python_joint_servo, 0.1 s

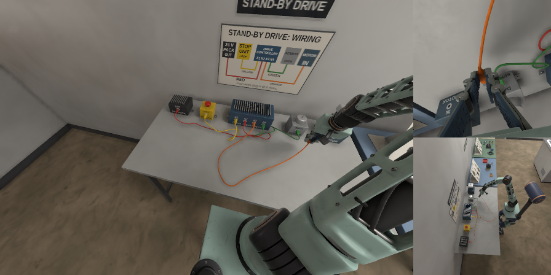R joints 43 26 17 112 -4 25 -13, 514 -235 107, 33 -7 -94, 22 98 1, 13. Torso joints 394. Base. Camera -8 154 643, 59 16 -79, 25 -97 0
arm.servo_j([0.755, 0.451, 0.303, 1.949, -0.071, 0.432, -0.220])
arm.gripper.move(0.013)
torso.move(0.394)
base.move(0.000, 0.000, 0.000)

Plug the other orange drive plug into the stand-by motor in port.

arm.servo_j([0.870, 0.578, 0.375, 1.773, -0.074, 0.509, -0.424])
arm.gripper.move(0.000)
